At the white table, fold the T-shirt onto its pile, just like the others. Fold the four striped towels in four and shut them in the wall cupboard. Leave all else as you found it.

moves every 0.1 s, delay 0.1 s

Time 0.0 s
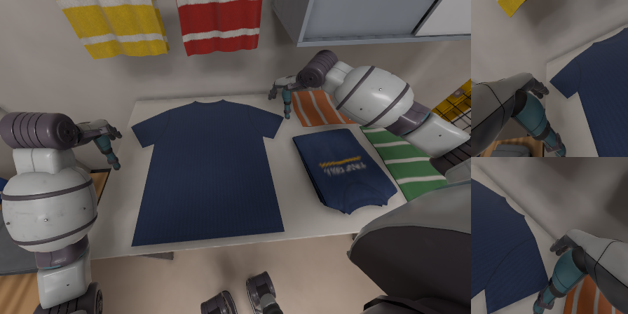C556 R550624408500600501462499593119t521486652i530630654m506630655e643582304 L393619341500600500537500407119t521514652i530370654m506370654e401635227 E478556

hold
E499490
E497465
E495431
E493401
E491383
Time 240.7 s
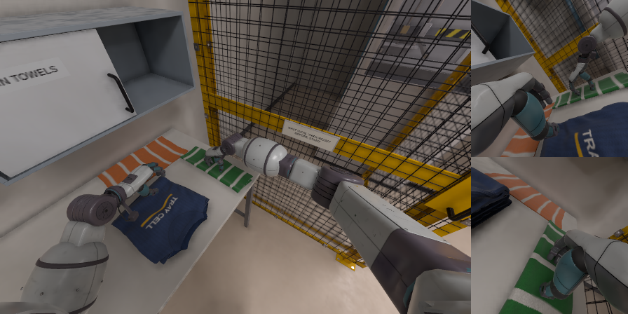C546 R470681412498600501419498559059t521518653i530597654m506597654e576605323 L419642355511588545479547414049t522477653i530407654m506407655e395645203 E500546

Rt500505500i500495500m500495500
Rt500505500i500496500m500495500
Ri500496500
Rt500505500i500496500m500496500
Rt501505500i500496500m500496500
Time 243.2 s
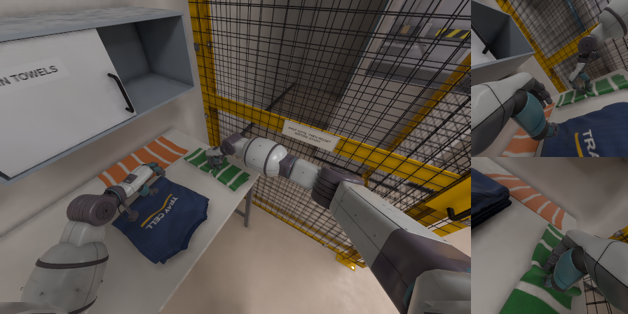C546 R470680412498600502419497559011t520535654i530565656m506567655e576605323 L419642355511588545479547414049t522477653i530407654m506407655e396645203 E500546

Rt504536488i499480490m501489494
Rt505538486i499480490m501488495
Rt505537486i500479490m501488495
hold
Rt504536486
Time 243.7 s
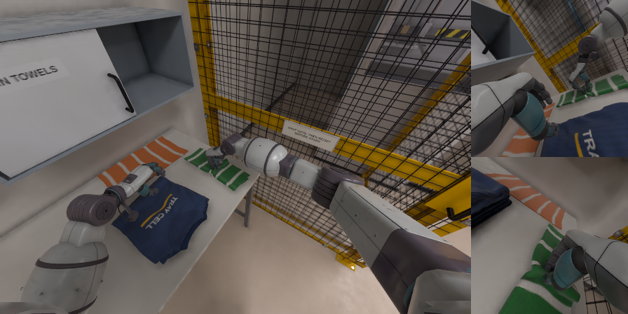C546 R470680412498600502419497559003t521540654i529563655m506564654e576605323 L419642355511588545479547414049t522477653i530407654m506407655e395645203 E500546

Ri500477489m501489495
Rm501488495
hold
Rt504537486i500476489
hold
hold
Rt504537485m501488494
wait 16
R500499499
R500493499500500500500
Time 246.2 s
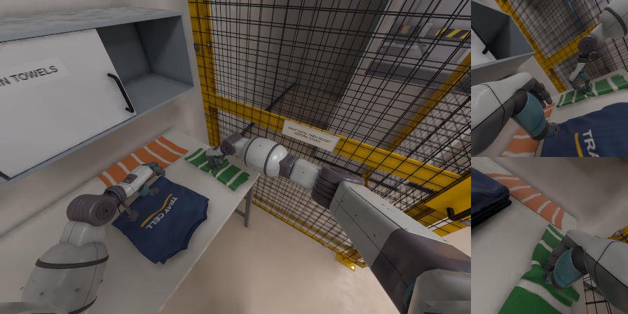C546 R470679411498600502419497559003t522540654i529563655m508564655e576605322 L419642355511588545479547414049t522477653i530407654m506407655e395645202 E500546

R500483500
R500472501501500501500e510488504
R500466500e511485505
R500466499500500501500e511487505
R500467499501501502500e511490503
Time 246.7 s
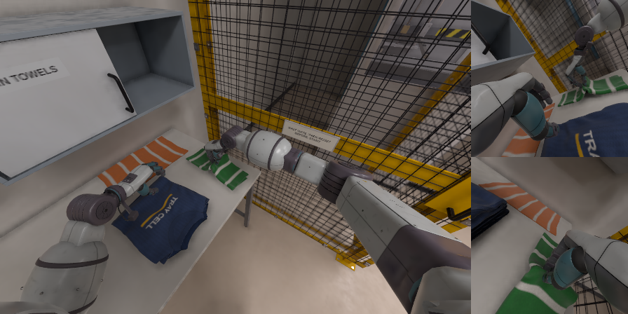C546 R470665411496600503419495559003t522541654i529563655m508564655e581599325 L419642355511588545479547414049t522477653i530407654m506407655e395645203 E500546

R500466500502501503500e512491502
R499464500502501503500e511490502
R499467499502502503500e511493501
R498466499502502504500e511493501
R498465498502502504500e510492500 L500500500
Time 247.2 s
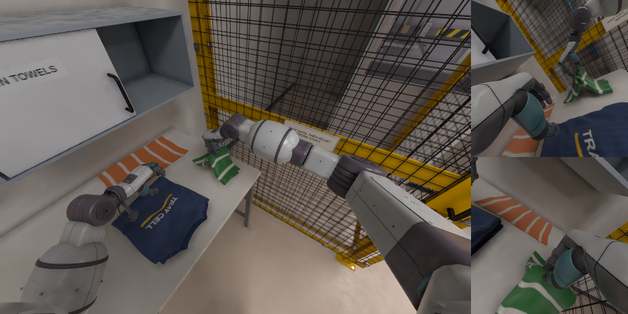C546 R469646411491599508422488561003t522541654i529563655m508564655e588595325 L419642355511588545479547414049t522477653i530407654m506407655e395645202 E500546

R498466498503502504500e509493500
R497466497503502504500e508494500
R497467497502502504500e507494501
R497466498503502504500e507493501
R497467498503502503500m499487493
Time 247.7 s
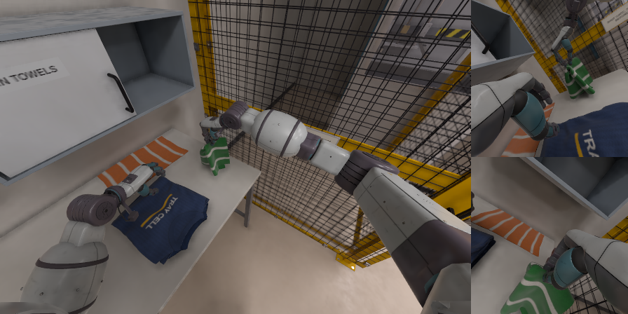C546 R468627410484598514425479563002t521541654i529564655m508564655e592591325 L419642355511588545479547414049t522477653i530407654m506407655e396645203 E500546

R497470496502502503500
R497477497501502503500
R498486499501501502500i499475489
R499494500
R500499500t504537485
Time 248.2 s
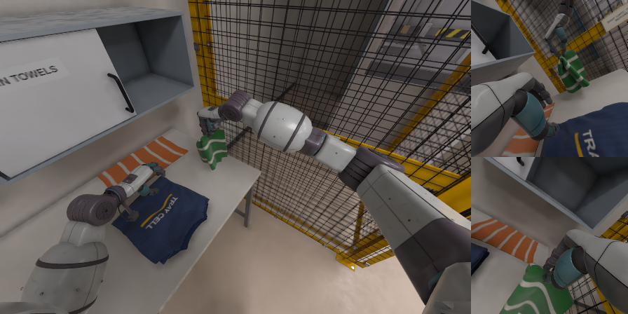C546 R467616409481597517428474564001t522541654i531562655m504562654e593589326 L419642355511588545479547414049t522477653i530407654m506407655e396645203 E500546

hold
hold
hold
hold
hold
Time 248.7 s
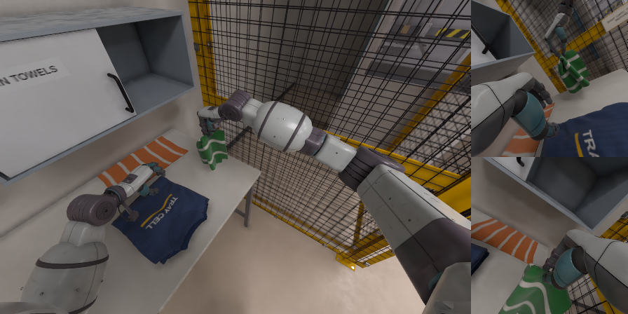C546 R467617409481597517427474564001t522541654i531562655m504562654e593589326 L419642355511588545479547414049t522477653i530407654m506407655e396645203 E500546

hold
hold
hold
hold
hold
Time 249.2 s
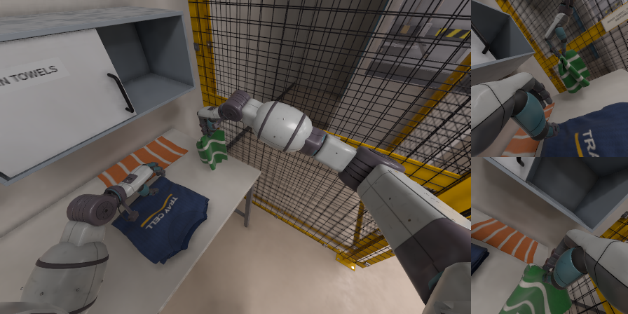C546 R467617409481597517427474564001t522541654i531562655m504562654e593589326 L419642355511588545479547414049t522477653i530407654m506407655e396645203 E500546

hold
hold
hold
hold
hold
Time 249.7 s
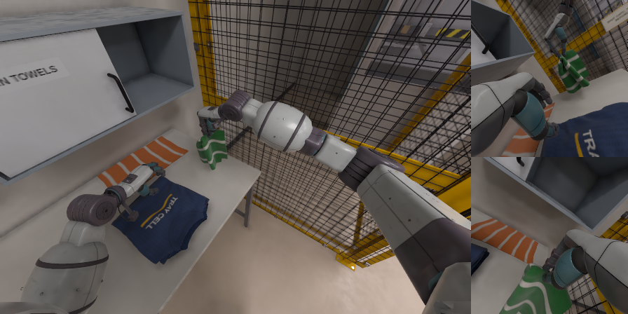C546 R467617409481597517427474564001t522541654i531562655m504562654e593589326 L419642355511588545479547414049t522477653i530407654m506407655e396645203 E500546

hold
hold
hold
hold
hold
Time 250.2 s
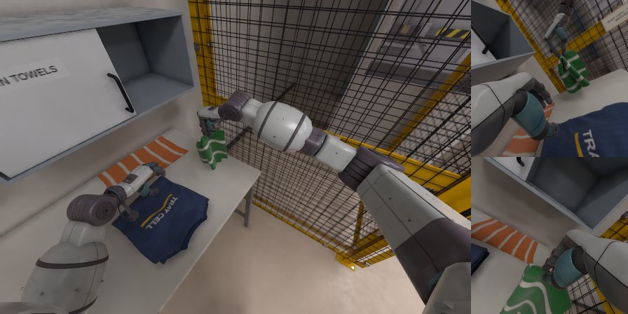C546 R467617409481597517427474564001t522541654i531562655m504562654e593589326 L419642355511588545479547414049t522477653i530407654m506407655e396645203 E500546

hold
hold
hold
hold
hold
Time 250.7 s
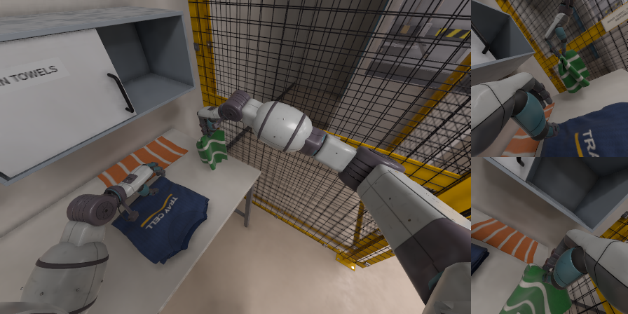C546 R467617409481597517427474564001t522541654i531562655m504562654e593589326 L419642355511588545479547414049t522477653i530407654m506407655e396645203 E500546

hold
hold
hold
hold
hold
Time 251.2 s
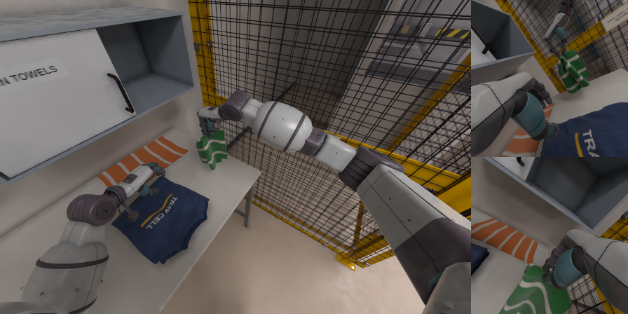C546 R467617409481597517427474564001t522541654i531562655m504562654e593589326 L419642355511588545479547414049t522477653i530407654m506407655e396645203 E500546

hold
hold
hold
hold
hold
hold
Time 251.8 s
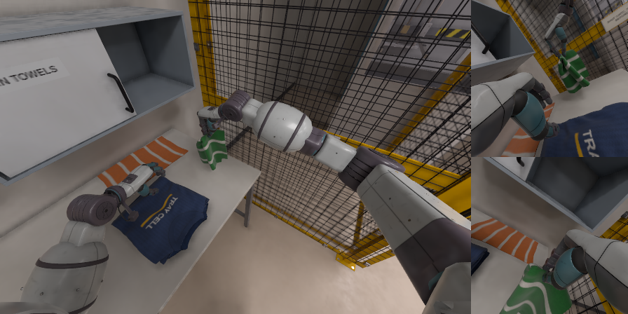C546 R467617409481597517427474564001t522541654i531562655m504562654e593589326 L419642355511588545479547414049t522477653i530407654m506407655e396645203 E500546

hold
hold
R501500500 B500500501
R503500500500501500500 B500500502
R505500501 B500500503
R506499501500501500500 B500499505
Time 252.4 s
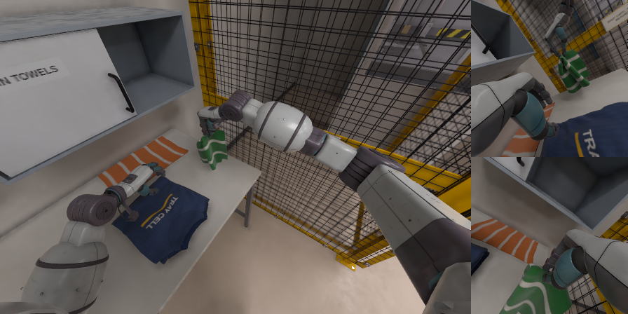C546 R467617409481597517428474564001t522541654i531562655m504562654e594589326 L419642355511588545479547414049t522477653i530407654m506407655e396645202 E500546

R508499501500501500500 B500499507
R510500501500502500500 B501499508
R511500501500502500500 B501499509
R511500501500502500500 B501499510
R513500502500502500500 B500499512
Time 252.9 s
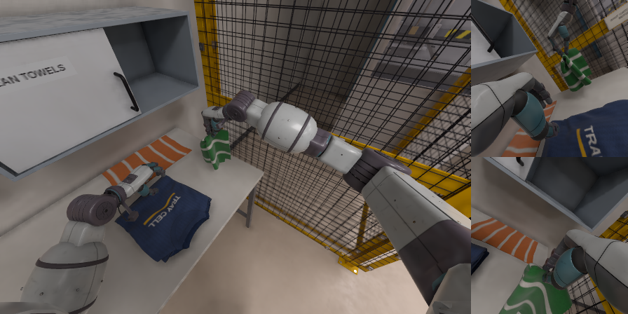C546 R472617410481597518430474566001t522541654i531562655m504562654e597589324 L419642355511588545479547414049t522477653i530407654m506407655e396645202 E500546

R516499502500503500500 B500499513
R518499501500503500500 B501499514
R518500501500503500500e514497495 B501499515
R519501502500503500500 B501499517
R521500501500503500500 B501499518
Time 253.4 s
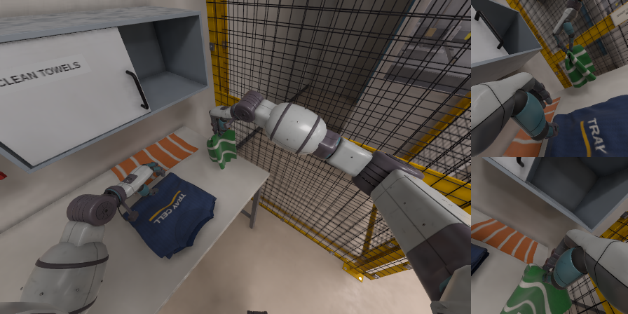C546 R481617411482597519433474570001t522541654i531562655m504562654e604589322 L419642355511588545479547414049t522477653i530407654m506407655e396645202 E500546

R522499501500504500500 B501499518
R523500500500504500500 B501498519
R524500499500504500500 B501498520
R526500500500504499500 B501498521
R526500500500504499500 B501498522
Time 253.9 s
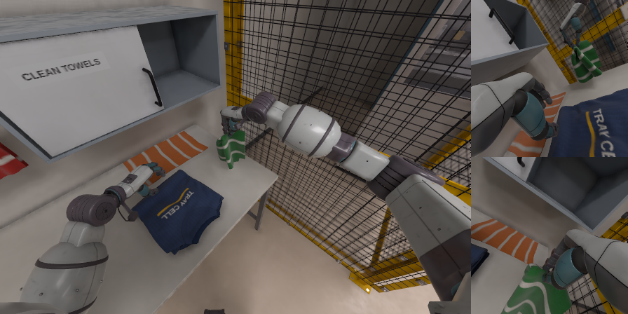C546 R495617411484597520439474575001t522541654i531562655m504562654e613589316 L419642355511588545479547414049t522477653i530407654m506407655e395645202 E500546

R526500499500504500500 B501498523
R527500499499505500500 B501498523
R528500498499505500500e518496488 B501498524
R528499497500505500500e520495487 B502498524
R528500497500504500500 B502498524
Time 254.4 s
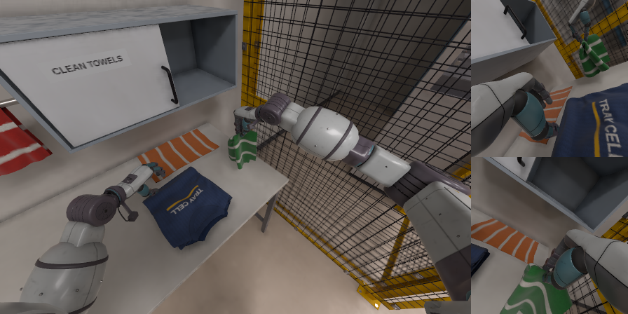C546 R510616410486597521446474580001t522541654i531562655m504562654e623588309 L419642355511588545479547414049t522477653i530407654m506407655e395645203 E500546

R529501497500504500500 B501498525
R529499497500505500500 B501498525
R529499495500505500500 B501498525
R529500494500505500500 B501498525
R529500494500505500500 B501498525
